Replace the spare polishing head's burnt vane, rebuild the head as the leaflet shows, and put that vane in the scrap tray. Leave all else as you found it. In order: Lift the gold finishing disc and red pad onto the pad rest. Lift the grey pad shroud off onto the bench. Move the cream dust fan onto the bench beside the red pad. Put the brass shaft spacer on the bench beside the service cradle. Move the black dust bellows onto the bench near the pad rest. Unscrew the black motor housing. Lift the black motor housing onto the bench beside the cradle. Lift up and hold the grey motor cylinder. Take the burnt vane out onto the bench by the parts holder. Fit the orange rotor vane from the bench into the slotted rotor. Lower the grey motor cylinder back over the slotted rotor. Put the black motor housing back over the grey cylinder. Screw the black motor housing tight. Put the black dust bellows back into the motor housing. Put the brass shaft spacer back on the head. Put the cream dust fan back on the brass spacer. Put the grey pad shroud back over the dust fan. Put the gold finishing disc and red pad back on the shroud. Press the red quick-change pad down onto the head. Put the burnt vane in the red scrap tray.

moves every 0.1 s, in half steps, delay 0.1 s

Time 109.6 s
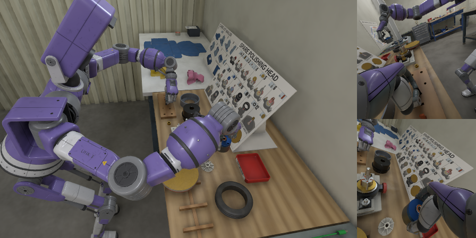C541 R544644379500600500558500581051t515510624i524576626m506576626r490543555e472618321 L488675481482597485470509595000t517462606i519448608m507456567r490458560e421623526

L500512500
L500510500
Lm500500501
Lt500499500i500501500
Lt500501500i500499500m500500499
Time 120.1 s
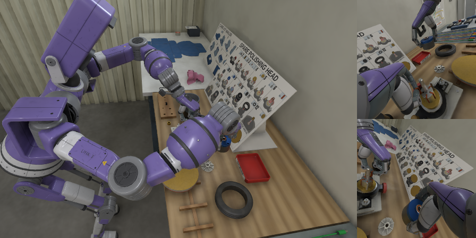C541 R544644379500600500558500581051t515510624i524576625m506576625r490543555e472618321 L515657419500598480405506529000t517463606i519449608m507455565r490458558e452605500

L498518498
L500522500
L500524500
L500520502
L500522502
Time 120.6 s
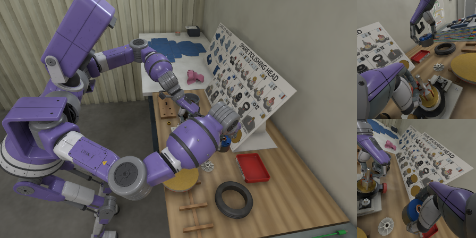C541 R544643379500600500558500581051t515510624i524576625m506576625r490543555e472618321 L515661418501598480405507529000t517463606i519449607m507455565r490458558e452608500

L500522502t500498499i500503499
L500522502t500499500i500501500
Lt500500501i500500501
Lt500501501i500498501
Lt500502502
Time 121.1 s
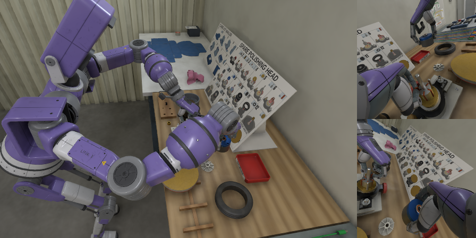C541 R544643379500600500558500581051t515510624i524576625m506576625r490543555e472618321 L515661418501598479405507530000t518463604i519449606m507455565r490458558e452608500

Lt500503502i500497502
Lt500507501i499492500m500500501r500501501
Lt500510502i499490501m500501505r500502504
Lt500510502m500501507r500502506
Lt500502501i499496501m500501507r500501506
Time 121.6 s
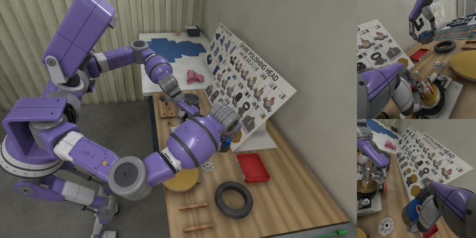C541 R544643379500600500558500581051t515510624i524576625m506576625r490543555e472618321 L515664418500598480405506529007t517470606i519440607m507455566r490459559e453609500

Lt500497499r500500504
Lt500495499m500500503r500500503
hold
hold
L505500507t500498500
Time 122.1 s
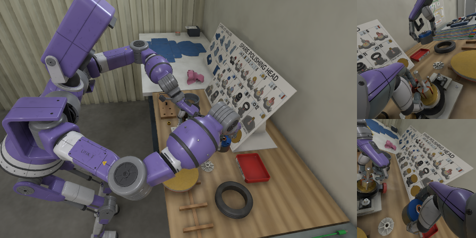C541 R544643379500600500558500581051t515510624i524576625m506576625r490543555e472618321 L515664418500598480405506529009t517470606i518436608m507456574r490460566e452609500

L508502513t500499499i500503499m500500499r500500499
L513506512500508502500t500499500i500502500m499500500r499500500
L514510502499516506500r499500500
L515512494501520508500t500497499i500503499m500500499r500500499e510496485
L513512492501520508500t501500500i500501500m500500501r501500500
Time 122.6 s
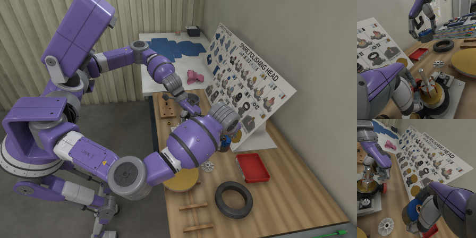C541 R544643379500600500558500581051t515510624i524576625m506576625r490543555e472618321 L517666420496598480407504536006t517469606i518438608m506456574r489460566e453610500

L507506491499514506500t500498499i500503499m500500499r501500499
L499504490500506504500t500500501i500499501m500500501r500500501
L497502492i500499500
L497500492
L497500494
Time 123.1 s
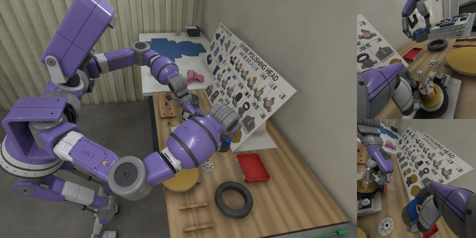C541 R544643379500600500558500581051t515510624i524576625m506576625r490543555e472618321 L518667418491598481410500544004t518467606i518439608m506457574r490460566e455610497

L498498498
L503496508
L506490517
L509476525
L508462531
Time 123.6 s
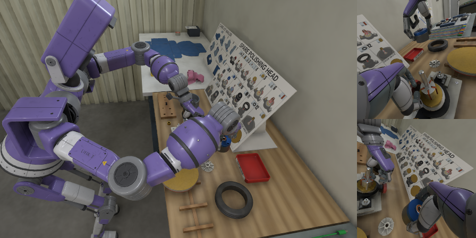C541 R544644379500600500558500581051t515510624i524576625m506576625r490543555e472618321 L519666419491598481410500544004t518467607i518439608m506457574r490460566e454610497

L496450548509496495500
Rt499519498i498490498 L482446560517492492500
L472442567521490491500e464446534
L470446567521490493500
L475458553517492494500
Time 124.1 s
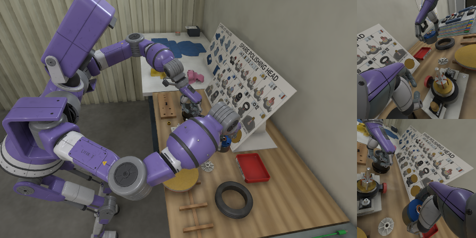C541 R544644379500600500558500581051t514510624i524575625m506576625r490543555e472618321 L516653433497600492408501539004t518467607i518439608m506457574r490460566e448602504

L483472536512496498500
L492486519508498499500
Rt502519498 L495492509
L498496504
hold
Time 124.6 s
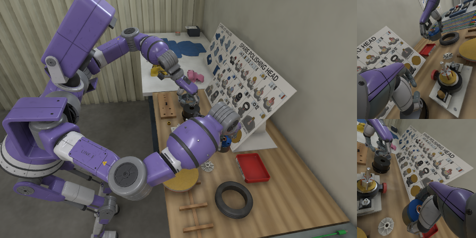C541 R544644379500600500558500581051t514510624i524575625m506576625r490543555e472618321 L513647441500600499406500535004t518467607i518439608m506457574r490460566e443597509

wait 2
Lt500501501i500499502
Lt501506507i498490511
Lt501524517i497474517
Lt499536516i497464513
Lt497536509i499470505
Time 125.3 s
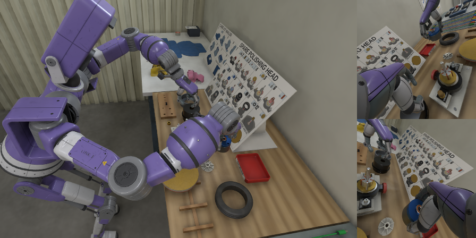C541 R544644379500600500558500581051t514510624i524575625m506576625r490543555e472618321 L513647441500600499407500536028t519481620i515420623m506457574r490460566e443597509

Lt498522501
Lt498510498
Lt499504499i500497499
hold
L500494496500498500500t499492501i500508501
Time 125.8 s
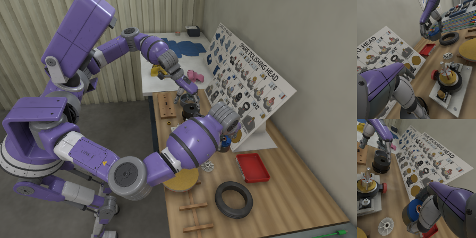C541 R544644379500600500558500581051t514510624i524575625m506576625r490543555e472618321 L513647441500600499407500536070t515512623i515396624m506457574r490460566e443597509

L499482488500492500500t500488501i500515501
L498480469500484498500t500486501i500516501
L496494447502472498500i500513500
L496512431502464500500i500513500e542476439
L497524425500462500500i500506500e548480425
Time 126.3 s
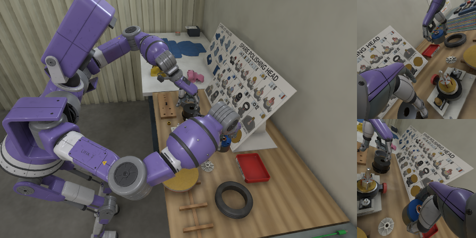C541 R544643379500600500558500581051t514510624i524575625m506576625r490543555e472618321 L513645433500600500402500522046t515497627i515415625m506457574r490460566e446594504

L497530423500460500500t500498498i500505500
L497532425500460500500t500492499i500503500
L496536433500464500500t500489500
L496544447500472500500t500498500i500503500
L498550466500482500500t500496500i501507499m500500498r500500498e522516452
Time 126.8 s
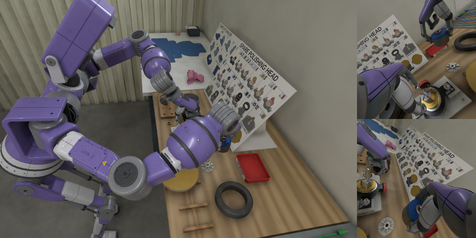C541 R544644379500600500558500581051t514510624i524575625m506576625r490543555e472618321 L512652416500600500400500491035t515490624i515422625m506457574r490460566e458592483

L500548484500490498500i500500501m500500501r501500500
L499534496t500496500i500498500m500500501r500500501
L498518500500500500500t500496500m500500501r500500501
hold
hold
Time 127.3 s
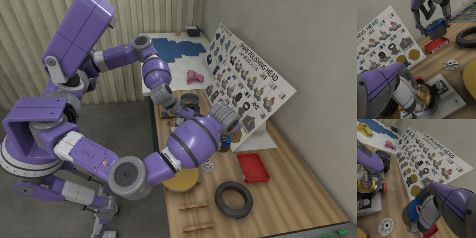C541 R544643379500600500558500581051t514510624i524575625m506576625r490543555e472618321 L512662412500600500402500482030t515485624i515423625m506456574r490460566e461596477

Lt500496500i500504500
Rt502520498m500492498 Lt500491500i500510500
Lt500497500i500502500
Lt500493499i500506499m500500498r500500498
Lt501491499i501507499m500500497r500500497
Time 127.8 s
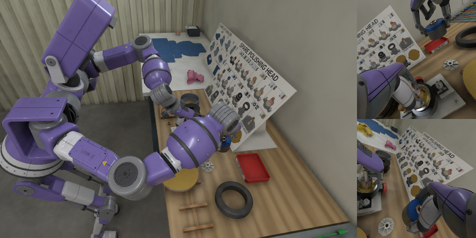C541 R544644379500600500558500581051t515510624i524575625m506576625r490543555e472618321 L512662412500600500402500482021t515478624i515428625m506457574r490460566e461596477

Lm500500497r500500497
Lt500494499i500504500m500500497r500500497
Lt500495499m500500497r500500497
Lt500497499i500502499m500500499r500500499
Lt500499500i500501500m500500501r500500501
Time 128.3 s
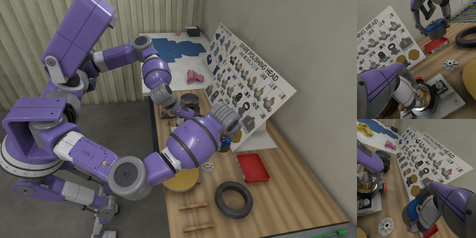C541 R544644379500600500558500581051t515510624i524576625m506576625r490543555e472618321 L512662411500600500402500482017t516476624i515431625m506456570r490460561e461596477

Lt500501500i500499500m500500502r500500502
Lt500501500i500498500
Lt500502500i500498500
Lt500503500i500497500
Lt500506500i500495500m500500501r500500501
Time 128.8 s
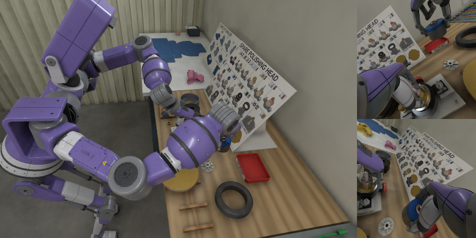C541 R544644379500600500558500581051t515510624i524576625m506576625r490543555e472618321 L512662412500600500402500482020t516478624i515429625m506456571r490460563e461596477

Li500495500m500500502r500500502
Li500496500m500500503r500500502
Lm500500503r500500502
L500494500m500500503
L500478500
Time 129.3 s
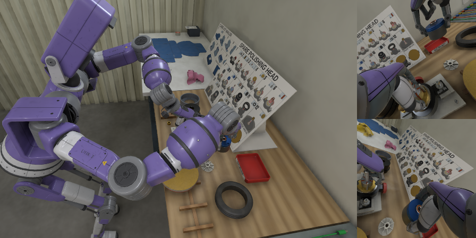C541 R544644379500600500558500581051t515510624i524576625m506576625r490543555e472618321 L512662412500600500402500482028t515483624i515423625m506456574r490460565e461596477

L500462500
L498458500
L499458506m500500499
L500450516
L498442530500502500500e478466528
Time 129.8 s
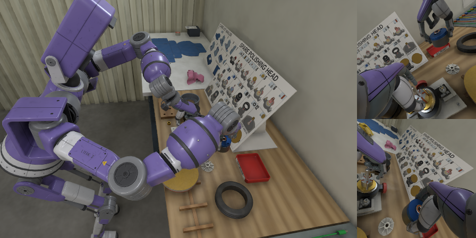C541 R544644379500600500558500581051t515510624i524576625m506576625r490543555e472618321 L512654412500600500402500482028t515483624i515423625m506456576r490460566e460593478

L499436544500508500500m500500499
L499444554500516500500
L501472557500526500500
L503496555500534500500
L505508555500538500500
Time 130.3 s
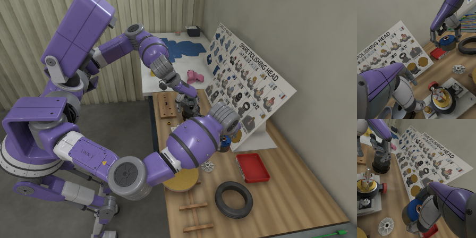C541 R544643379500600500558500581051t515510624i524576625m506576625r490543555e472618321 L512641423501600500400501493029t515483624i515423625m506456574r490460566e453587490

L503508555500538500500
L503510557500540500500e465522558
L504508551500536500500
L503508541500528500500
L501504526500518500500
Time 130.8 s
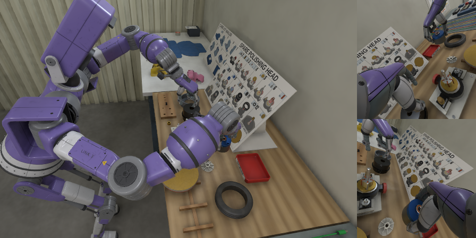C541 R544643379500600500558500581051t515510624i524576625m506576625r490543555e472618321 L513643438501600500404501529029t515483624i515423625m506456574r490460566e445593505

L500502514500510500500
L501500506
L500500502
hold
hold
hold
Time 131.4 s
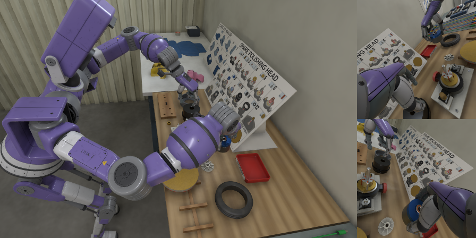C541 R544644379500600500558500581051t515510624i524576625m506576625r490543555e472618321 L513644441501600500406501535029t515483624i515423625m506456574r490460566e443596508

Lt499502500i500497501m500500502
Lt499510501i501488502m499498517r500502510
Rt500519498i499491499 Lt499520501i503479501m498479540r499493535
Lt500525499i505478499m498456545r498467553
Lt501519498i505484497m499446533r498440544
Lm500457512r499445521
Lm500477501
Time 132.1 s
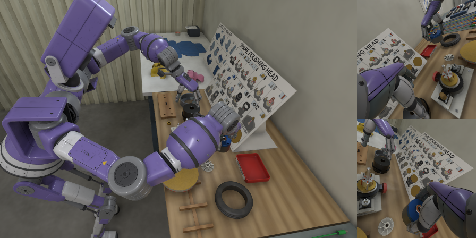C541 R544644379500600500558500581051t514510624i524576626m506576626r490543555e472618321 L513644441501600500406501535085t515509624i520399626m504417624r489431620e443596508

Lm500490499r499485498
R498496502 L500502502i500497499r500492499
R484492516500504500500 L506510517
R467488536500512500500 L515524540
R446482560500520500500 L524540563500502502500r500499500
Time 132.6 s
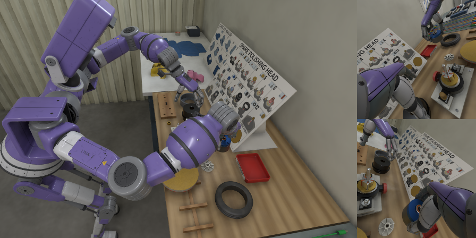C541 R543643380500600500559500581051t514510624i524576626m506576626r490543555e472618320 L514644442501600500406501535096t516512623i521396625m504394626r488394622e443596509

R432478574500524500500 L529552576
R423476583500526500500e502482502 L526554568
R423478585500528500500e510478517 L517546544e493520509
R423482583500528500500e516476530 L507528521
R423484583500528500500 L505514511
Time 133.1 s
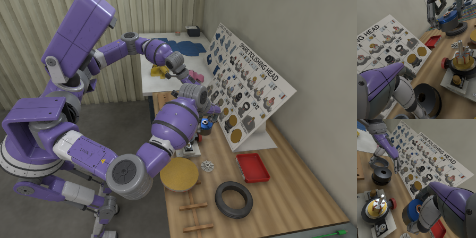C541 R526639398501600500574500567051t514510624i524576626m506576626r490543555e472615321 L520656457499600500407499536096t516512623i521395624m504394626r488393622e440604514

R435494573502524502500t502519498m500491498
R453502553502518502500
R474508527500510502500
R489504511
R498500502500500500500
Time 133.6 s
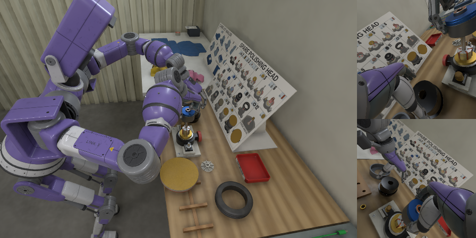C541 R512638414500600500585500552051t515510624i524576626m506576626r490543555e477612330 L520658458500600500407500536096t516512623i521395624m504394626r488393622e439604514

hold
R500498500
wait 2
R500518500500500498500
R500536498
R500544498
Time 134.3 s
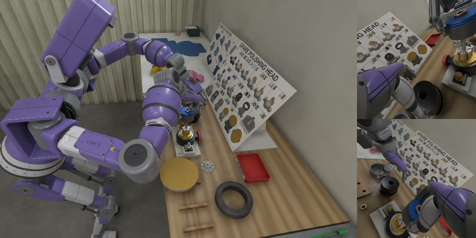C541 R512640414501600500585499552051t515510624i524576626m506576626r490543555e477613330 L520658458500600500407500536096t516512623i521395624m504394626r488393622e439604514

R500534498498500498500
R498528500
R500518500496500500500
R500514500494500499500
R500512500492500499500
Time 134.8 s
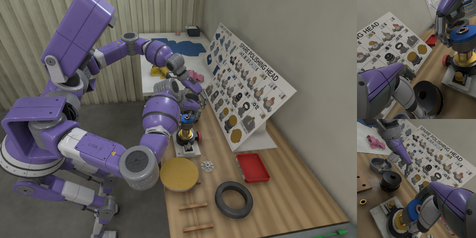C541 R512649414502600499585499552051t515510624i524576626m506576626r490543555e476618329 L520658458500600500407500536096t516512623i521395624m504394626r488393622e439604514

R500512500
R500512500
hold
hold
hold
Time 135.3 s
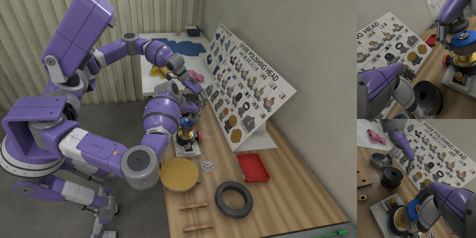C541 R512653414502600495585501552051t515510624i524576626m506576626r490543555e477619330 L520658458500600500407500536096t516512623i521395624m504394626r488393622e439604514

R500498500502500500500
R498500500504500500500
R498502500504500500500
R500502500
R500504500502500500500e499500496
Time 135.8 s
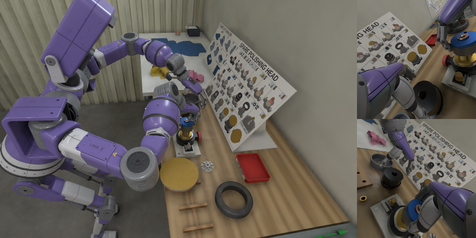C541 R512653414502600497585500552051t515510624i524576626m506576626r490543555e476619329 L520658458500600500407500536096t516512623i521395624m504394626r488393622e439604514

R500504500e499498494
R498502500502500500500e499498496
hold
R500496500
hold
